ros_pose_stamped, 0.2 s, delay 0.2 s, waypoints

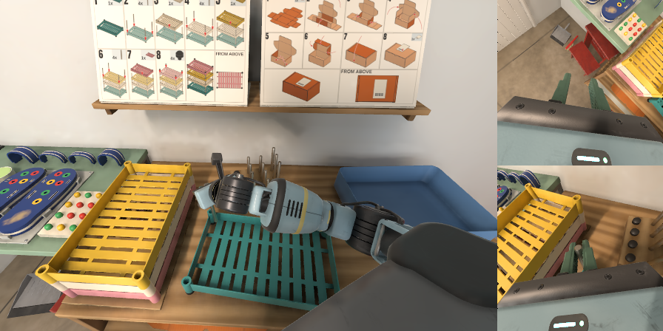R 613 -120 166, 80 14 -58, 17 -99 0, 11. L 368 494 328, 61 5 -79, 8 -100 0, 35. Base. Head -27 40. Camera 164 -39 623, 68 -35 -64, -45 -89 0
right_pose: {position: {x: 0.6127, y: -0.1202, z: 0.1661}, orientation: {x: -0.885, y: -0.075, z: -0.457, w: 0.041}}
right_gripper: {position: 0.0108}
left_pose: {position: {x: 0.3682, y: 0.4936, z: 0.3277}, orientation: {x: -0.946, y: -0.038, z: -0.321, w: 0.011}}
left_gripper: {position: 0.0351}
base: {forward: 0.0000, left: 0.0000, turn_left: 0.000}
head: {pan: -0.471, tilt: 0.699}

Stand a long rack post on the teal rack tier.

right_pose: {position: {x: 0.5904, y: -0.1201, z: 0.1761}, orientation: {x: -0.885, y: -0.075, z: -0.457, w: 0.041}}
right_gripper: {position: 0.0278}
left_pose: {position: {x: 0.3678, y: 0.4939, z: 0.3282}, orientation: {x: -0.946, y: -0.030, z: -0.323, w: 0.012}}
base: {forward: 0.0000, left: -0.0004, turn_left: 0.001}
head: {pan: -0.469, tilt: 0.701}
